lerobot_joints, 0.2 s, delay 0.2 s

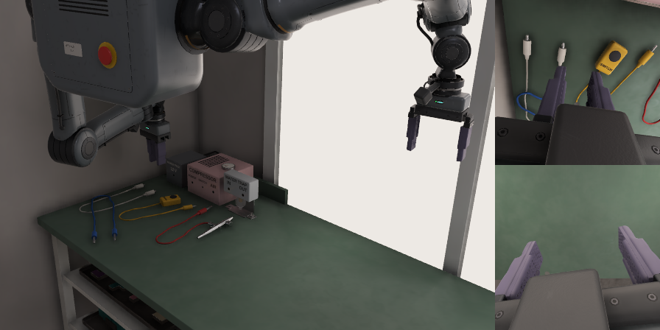R joints -8 111 -8 109 -68 14 112, 359 -536 365, 0 0 -100, 0 -100 0, 94. L joints -5 -1 11 106 3 -100 -25, 401 315 128, 3 -1 -100, -19 -98 0, 28. Torso joints 594. Base. Camera -787 -846 784, 76 53 -38, 57 -82 1
{"right_j1.pos": -8.3, "right_j2.pos": 110.5, "right_j3.pos": -7.5, "right_j4.pos": 109.2, "right_j5.pos": -67.9, "right_j6.pos": 13.9, "right_j7.pos": 112.0, "right_grip.pos": 100, "left_j1.pos": -4.8, "left_j2.pos": -1.2, "left_j3.pos": 10.6, "left_j4.pos": 106.3, "left_j5.pos": 3.4, "left_j6.pos": -99.9, "left_j7.pos": -25.1, "left_grip.pos": 30, "t1.pos": 593.7, "forward.pos": 0.0, "left.pos": 0.0, "turn_left.pos": 0.0}

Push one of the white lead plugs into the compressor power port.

{"right_j1.pos": -8.4, "right_j2.pos": 110.6, "right_j3.pos": -7.5, "right_j4.pos": 109.1, "right_j5.pos": -67.9, "right_j6.pos": 13.9, "right_j7.pos": 112.0, "right_grip.pos": 100, "left_j1.pos": -4.0, "left_j2.pos": -0.7, "left_j3.pos": 14.3, "left_j4.pos": 104.0, "left_j5.pos": 2.4, "left_j6.pos": -100.0, "left_j7.pos": -28.5, "left_grip.pos": 30, "t1.pos": 593.7, "forward.pos": 0.0, "left.pos": -0.1, "turn_left.pos": 0.0}
